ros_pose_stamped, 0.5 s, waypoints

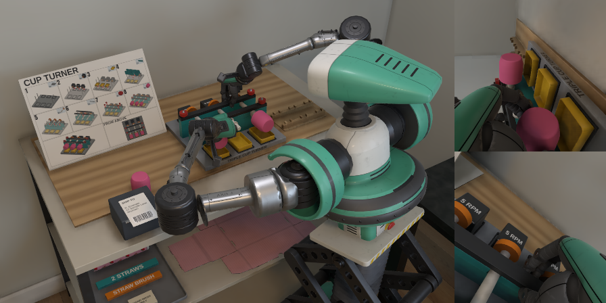R 619 -78 105, 2 0 -100, 98 -21 2, 13, tips 16 37 123, 25 65 127, 7 65 127, -10 43 56, -22 42 51. L 511 83 95, 69 -20 -69, 29 96 0, 49, tips 26 -14 124, 25 -79 125, 8 -78 123, -10 -43 56, -22 -41 51. Base. Camera -503 976 1064, 58 -54 -61, -68 -73 -1
right_pose: {position: {x: 0.6187, y: -0.0780, z: 0.1052}, orientation: {x: 0.778, y: 0.628, z: 0.006, w: 0.007}}
right_gripper: {position: 0.0127}
right_thumb: {thumb_x: 0.0161, thumb_y: 0.0373, thumb_z: 0.1227}
right_index: {index_x: 0.0246, index_y: 0.0649, index_z: 0.1271}
right_middle: {middle_x: 0.0071, middle_y: 0.0651, middle_z: 0.1269}
right_ring: {ring_x: -0.0104, ring_y: 0.0429, ring_z: 0.0558}
right_little: {little_x: -0.0218, little_y: 0.0417, little_z: 0.0513}
left_pose: {position: {x: 0.5106, y: 0.0831, z: 0.0954}, orientation: {x: 0.134, y: 0.911, z: -0.056, w: 0.387}}
left_gripper: {position: 0.0489}
left_thumb: {thumb_x: 0.0264, thumb_y: -0.0144, thumb_z: 0.1240}
left_index: {index_x: 0.0250, index_y: -0.0791, index_z: 0.1251}
left_middle: {middle_x: 0.0076, middle_y: -0.0775, middle_z: 0.1234}
left_ring: {ring_x: -0.0098, ring_y: -0.0428, ring_z: 0.0562}
left_little: {little_x: -0.0216, little_y: -0.0415, little_z: 0.0512}
base: {forward: 0.0000, left: 0.0000, turn_left: 0.000}

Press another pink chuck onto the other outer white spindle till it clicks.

right_pose: {position: {x: 0.6215, y: -0.0793, z: 0.1039}, orientation: {x: 0.779, y: 0.627, z: 0.003, w: -0.001}}
right_gripper: {position: 0.0005}
right_thumb: {thumb_x: 0.0232, thumb_y: 0.0804, thumb_z: 0.0923}
right_index: {index_x: 0.0184, index_y: 0.0322, index_z: 0.1115}
right_middle: {middle_x: 0.0048, middle_y: 0.0344, middle_z: 0.1103}
right_ring: {ring_x: -0.0106, ring_y: 0.0433, ring_z: 0.0555}
right_little: {little_x: -0.0210, little_y: 0.0408, little_z: 0.0521}
left_pose: {position: {x: 0.5119, y: 0.0823, z: 0.0936}, orientation: {x: 0.128, y: 0.909, z: -0.055, w: 0.392}}
left_gripper: {position: 0.0351}
left_thumb: {thumb_x: 0.0219, thumb_y: -0.0697, thumb_z: 0.0993}
left_index: {index_x: 0.0214, index_y: -0.0495, index_z: 0.1172}
left_middle: {middle_x: 0.0056, middle_y: -0.0510, middle_z: 0.1143}
left_ring: {ring_x: -0.0100, ring_y: -0.0427, ring_z: 0.0559}
left_little: {little_x: -0.0210, little_y: -0.0406, little_z: 0.0519}
